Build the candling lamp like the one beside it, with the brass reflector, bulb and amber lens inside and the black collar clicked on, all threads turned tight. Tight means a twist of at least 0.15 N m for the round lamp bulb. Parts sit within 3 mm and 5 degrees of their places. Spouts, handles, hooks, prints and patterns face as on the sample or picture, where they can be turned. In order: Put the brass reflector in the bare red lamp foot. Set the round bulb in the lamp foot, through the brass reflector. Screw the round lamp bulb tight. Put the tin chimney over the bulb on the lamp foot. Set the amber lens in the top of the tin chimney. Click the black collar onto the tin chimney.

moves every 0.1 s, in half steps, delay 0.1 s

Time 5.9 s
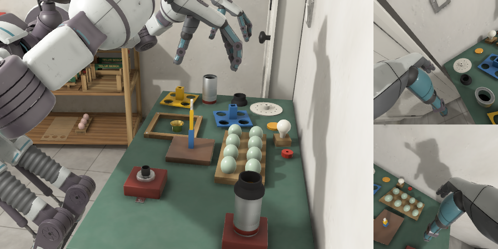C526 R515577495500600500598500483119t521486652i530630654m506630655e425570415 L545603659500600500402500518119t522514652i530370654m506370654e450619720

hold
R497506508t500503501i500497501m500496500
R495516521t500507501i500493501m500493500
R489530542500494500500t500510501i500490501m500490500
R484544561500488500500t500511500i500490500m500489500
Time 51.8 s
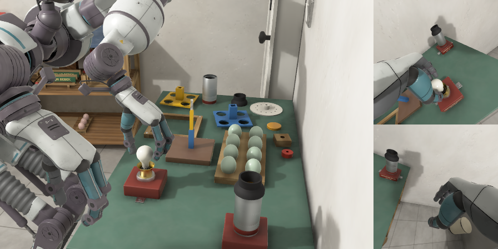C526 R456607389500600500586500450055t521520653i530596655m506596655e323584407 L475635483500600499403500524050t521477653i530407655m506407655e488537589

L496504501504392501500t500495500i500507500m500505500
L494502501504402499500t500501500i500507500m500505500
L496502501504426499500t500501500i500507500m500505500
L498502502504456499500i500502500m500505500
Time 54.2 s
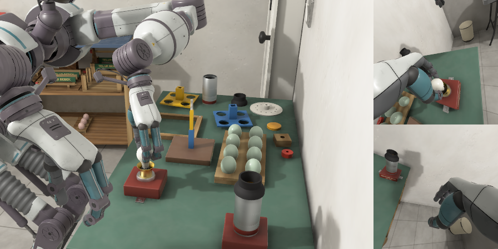C526 R457607389500600500586500450055t521520653i530596655m506596655e323583407 L475636482501600501462500593036t522474653i531416655m506418655e505571615

L500500502500574502500
L500500502500572502500
L502500502500572502500
L502500502500574502500e503560477
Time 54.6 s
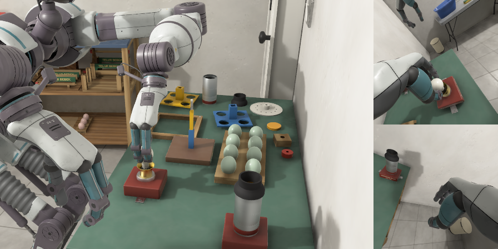C526 R457608389500600500586500450055t521520653i530596655m506596655e323583407 L475636482501600500514500599036t522473653i531415655m506418655e506580618

L502500502500576502500
L500500502502582502500
L501502504502592502500e492548424
L500502502502602502500
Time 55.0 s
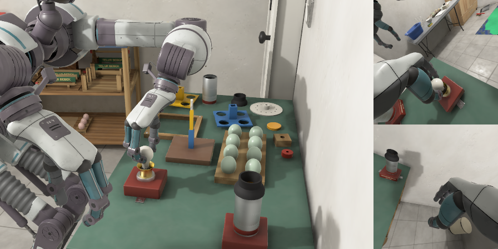C526 R457608389500600500586500450055t521520653i530596655m506596655e323584407 L474636482501600499557500582036t522473653i531415655m506418655e506592611

L502500502502608500500e480518394
L500500502502610500500e475466390
L500500502504612499500e470424393
L502500502504608497500e464406398
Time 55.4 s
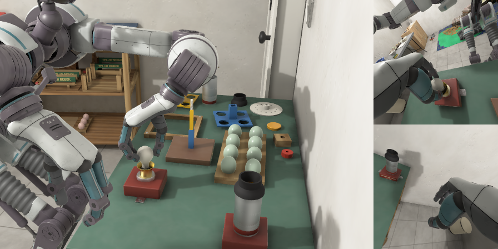C526 R457608389500600500586500450055t521520653i530596655m506596655e323584407 L474636483500600498599500514036t521473653i531415655m506418655e502595592

L502500502504586497500e467432422
L502500502504558497500t501484497i499513497m500506498
L502500502502528500500t500494499i500505499m500502499
L502500502502506500500t499500500i500499500m500499500
